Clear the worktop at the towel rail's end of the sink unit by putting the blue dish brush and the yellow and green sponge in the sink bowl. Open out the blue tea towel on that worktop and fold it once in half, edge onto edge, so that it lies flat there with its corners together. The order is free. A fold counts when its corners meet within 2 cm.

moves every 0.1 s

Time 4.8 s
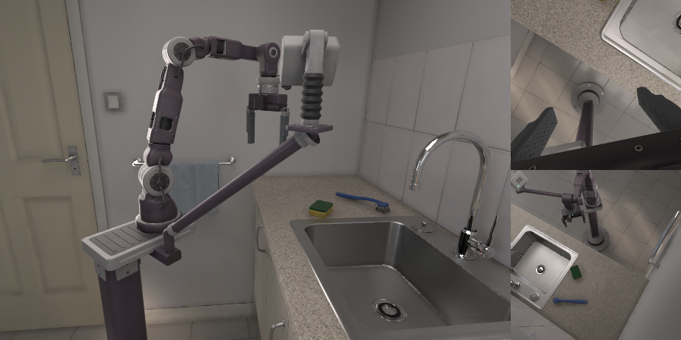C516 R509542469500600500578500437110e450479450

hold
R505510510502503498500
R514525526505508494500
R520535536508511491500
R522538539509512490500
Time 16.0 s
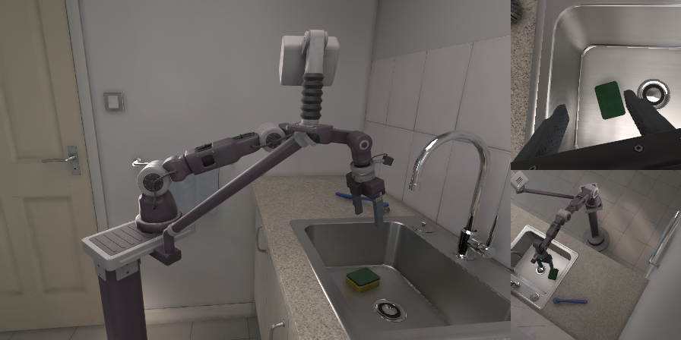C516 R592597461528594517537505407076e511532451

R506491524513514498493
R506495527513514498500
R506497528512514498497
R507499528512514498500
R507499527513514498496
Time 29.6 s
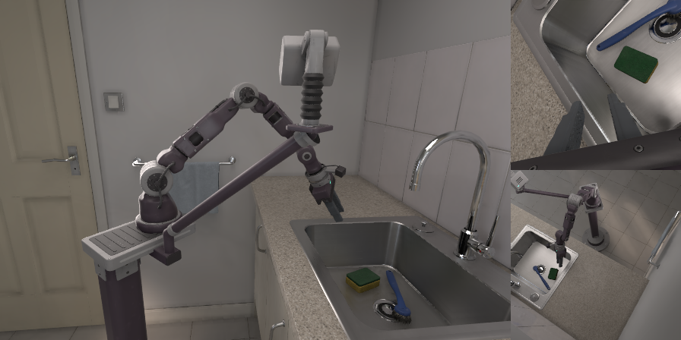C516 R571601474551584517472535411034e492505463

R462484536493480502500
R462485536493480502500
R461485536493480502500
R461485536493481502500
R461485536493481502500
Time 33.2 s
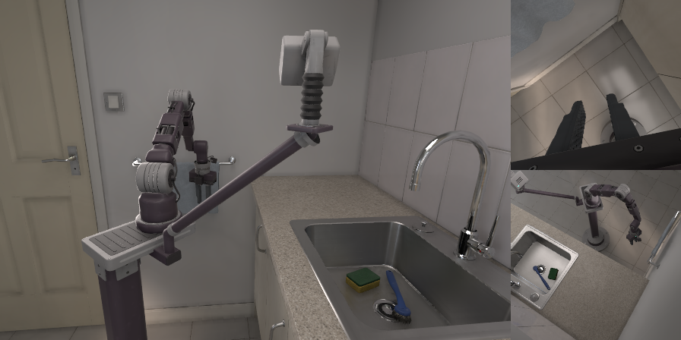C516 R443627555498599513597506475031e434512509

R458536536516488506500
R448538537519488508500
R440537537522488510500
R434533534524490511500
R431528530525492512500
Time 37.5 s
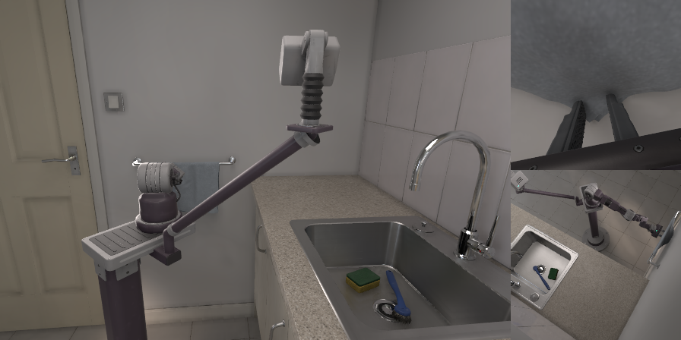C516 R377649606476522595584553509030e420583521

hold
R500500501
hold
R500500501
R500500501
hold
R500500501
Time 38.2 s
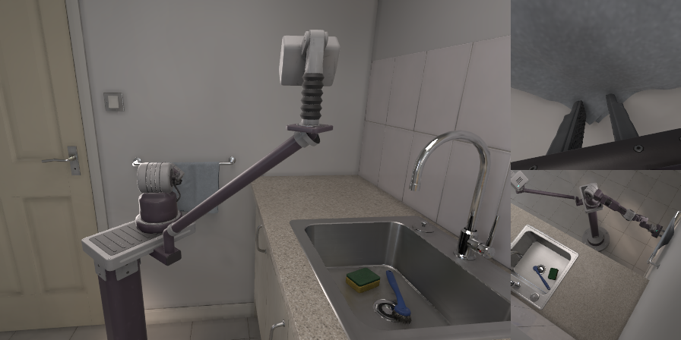C516 R377649607476522595584553509030e420583521

hold
R500500501500500500490
R500500501500500500490
R500500501499500500490
hold
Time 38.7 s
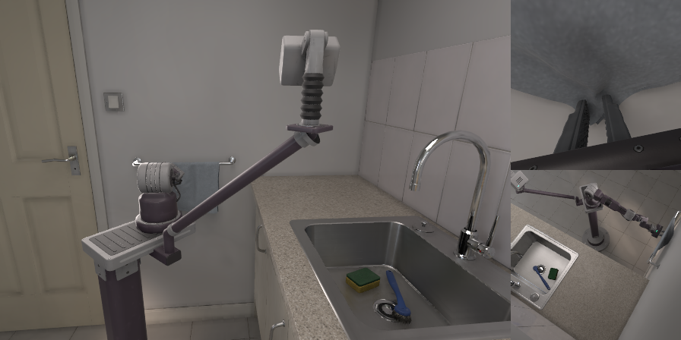C516 R377649607476522594584553509020e420583521

R500500501500500500490
R500500501500500500490
R500500501500500500490
R500500501500500500495
R500500500500500500495
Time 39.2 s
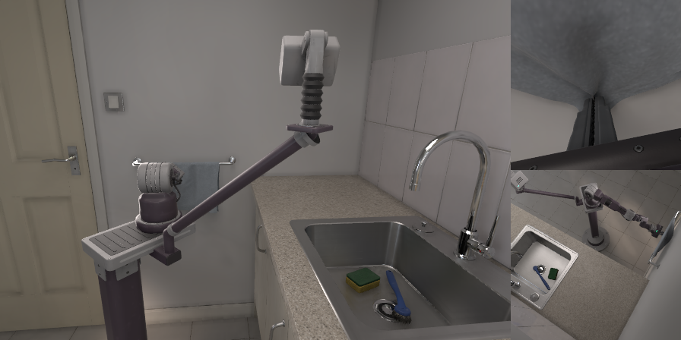C516 R377649607476522595584553510002e420582521

hold
R500500501
hold
hold
hold
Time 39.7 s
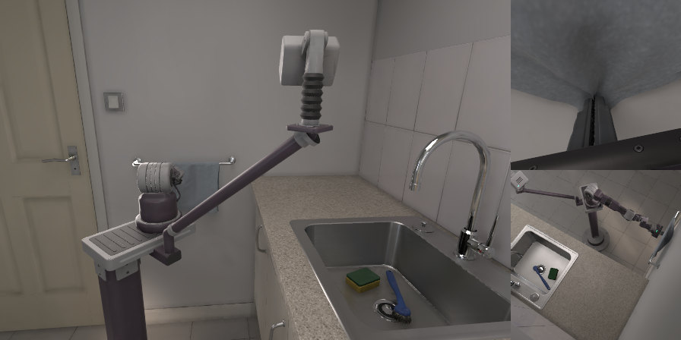C516 R377649607476522594584553509002e420582521

hold
hold
hold
hold
hold
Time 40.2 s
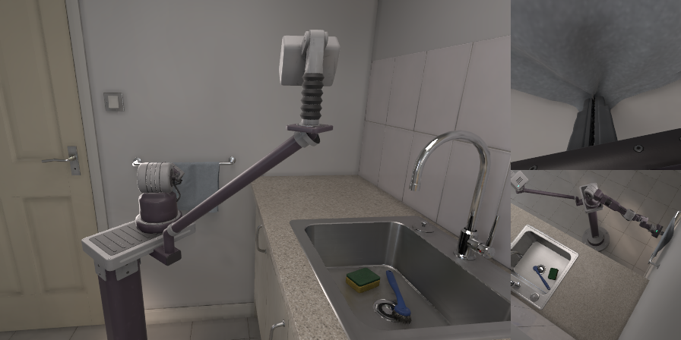C516 R377648607476522594584553509002e420582521

hold
hold
hold
hold
hold
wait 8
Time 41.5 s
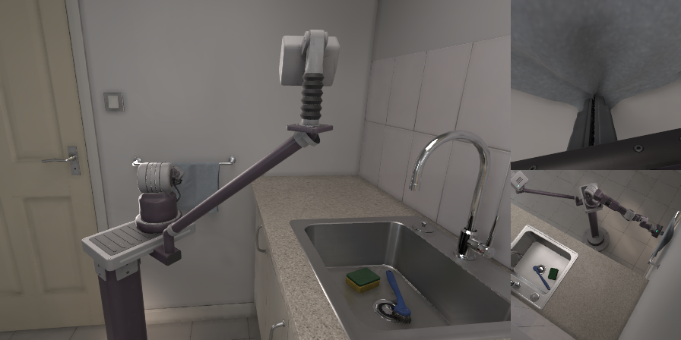C516 R377648607476522594584553509002e420582521

hold
hold
hold
hold
hold
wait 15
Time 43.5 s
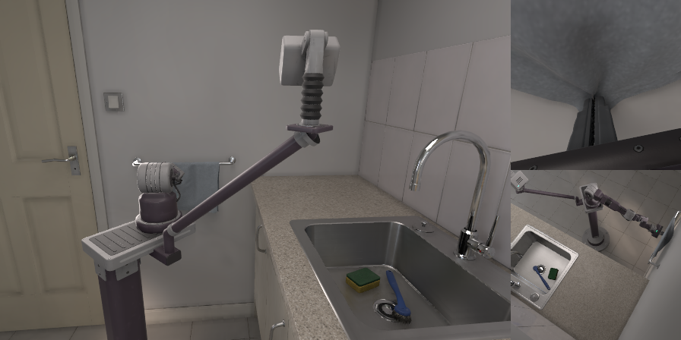C516 R377648607476522594584553509002e420582521

R502499484
R503496468
R505490459
R505484457
R507477455
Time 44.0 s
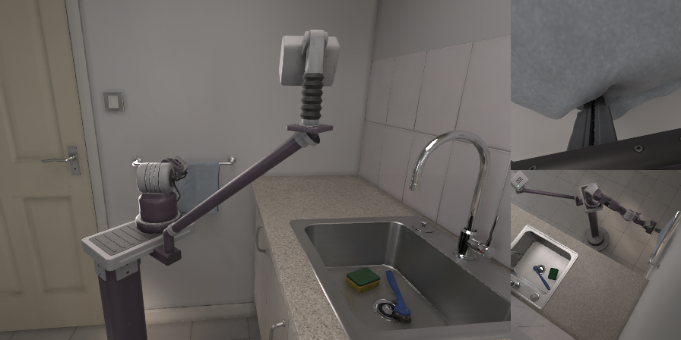C516 R380644590475522594584553509002e425575523

R508472453
R509469453
R509470456
R506481473
R502492489
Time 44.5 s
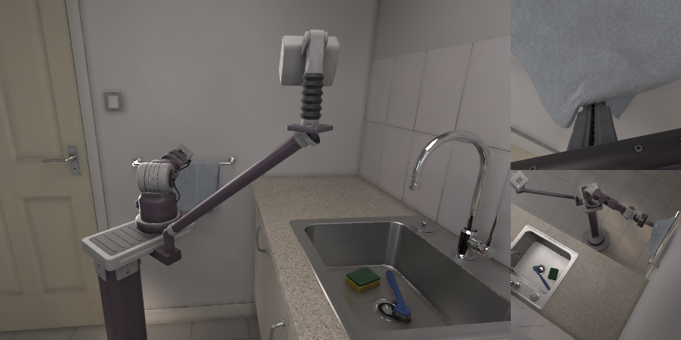C516 R384631570475523594584553509002e429564524

hold
hold
hold
hold
hold
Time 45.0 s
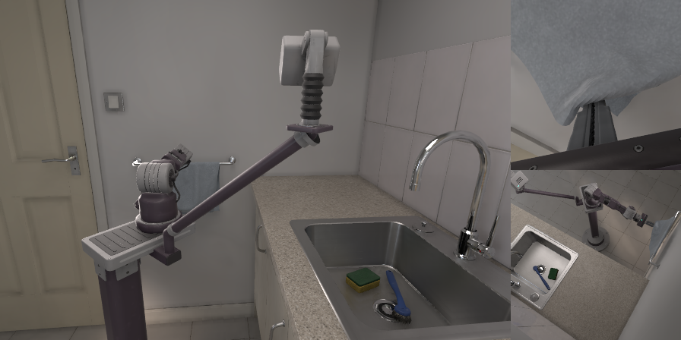C516 R384631570476522594584553509002e429564524

hold
hold
hold
hold
hold
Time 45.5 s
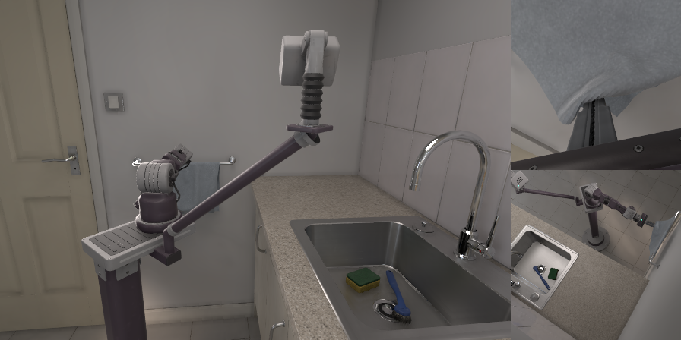C516 R384631570476522594584553509002e429564524

hold
hold
hold
hold
hold
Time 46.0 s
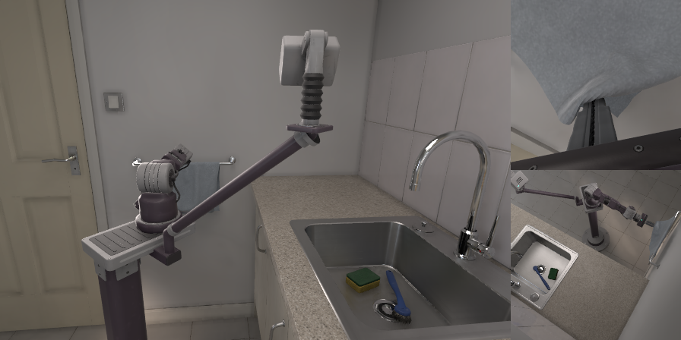C516 R384631570476522594584553509002e429564524

hold
hold
hold
hold
hold
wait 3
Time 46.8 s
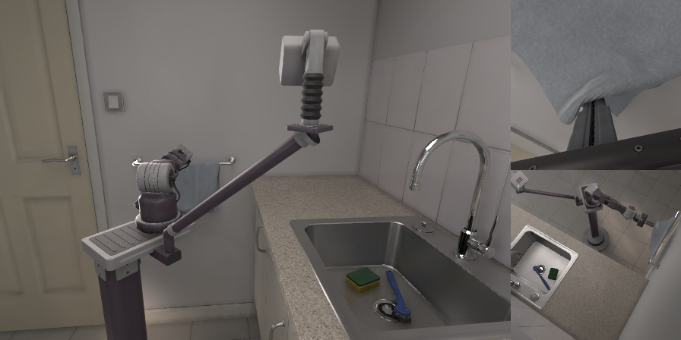C516 R384631570476522594584553509002e429564524

hold
hold
hold
hold
hold
R500492496496494498500
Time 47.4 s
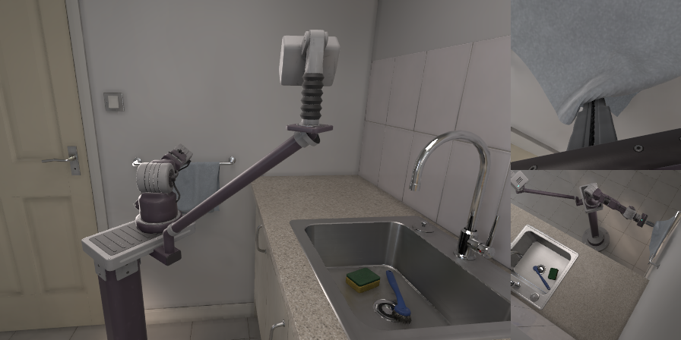C516 R384631570475522594584553510002e429564524

R500483491491488495500
R501479488489485494500
R500479488489485494500
R500479487488485494500
R501478487488485494500
